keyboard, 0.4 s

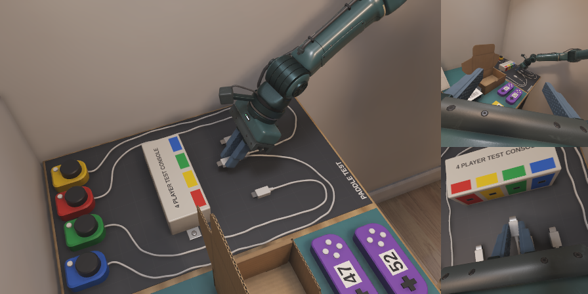R -5 674 547, -51 84 -19, -36 -1 93, 16. L 461 358 76, -79 12 61, 61 -1 79, 110. Base. Camera 711, -3 76 65, 100 4 0

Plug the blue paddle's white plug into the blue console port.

R> a43 r2 w44 x15
